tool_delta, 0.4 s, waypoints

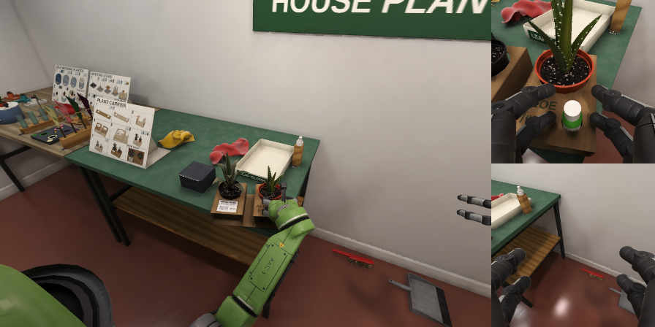R 584 393 387, -4 50 87, 100 0 4, 106, tips 19 -61 147, 18 61 147, -18 61 146, -18 -61 147. L 112 576 576, -3 55 84, 100 0 3, 39, tips 18 28 146, 18 -28 146, -18 -28 146, -18 28 146. Base. Head 26 35. Camera 1530, 0 57 82, 100 0 0

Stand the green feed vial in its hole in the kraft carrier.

R500500500500500500501t500500500i500500500m500500500r500500500 L516500415500500500501t500500500i500500500m500499500r500500500 B500500500
